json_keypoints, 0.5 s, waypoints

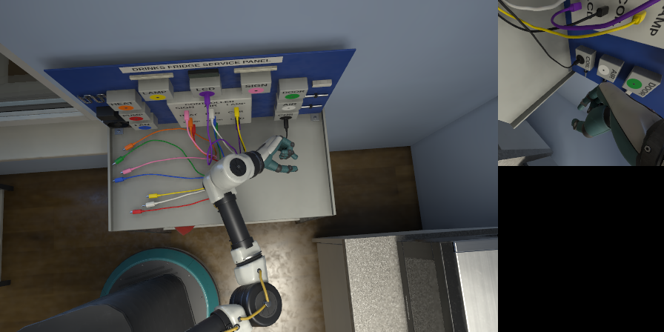R 341 -672 203, -47 -73 -49, 88 -35 -33, 10, tips 15 29 124, 15 65 126, 6 44 74, -10 40 66, -21 39 59. Base. Camera 185 -498 1270, 17 -5 -98, -30 -95 0
{"arm": {"points": [398.0, -583.8, 261.7, 328.1, -666.7, 208.2, 354.7, -677.2, 198.2], "thumb": [15.5, 28.8, 124.4], "index": [15.5, 64.7, 125.8], "middle": [6.3, 43.5, 74.1], "ring": [-10.0, 40.2, 65.9], "little": [-21.4, 38.6, 59.1]}, "base": [0.0, 0.0, 0.000]}

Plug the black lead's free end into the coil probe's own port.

{"arm": {"points": [374.2, -565.3, 197.7, 350.1, -683.5, 189.1, 372.2, -682.7, 168.5], "thumb": [15.4, 29.0, 124.4], "index": [15.3, 65.4, 125.7], "middle": [6.3, 43.2, 73.8], "ring": [-10.0, 40.0, 65.8], "little": [-20.8, 38.7, 58.9]}, "base": [0.1, 0.0, 0.000]}
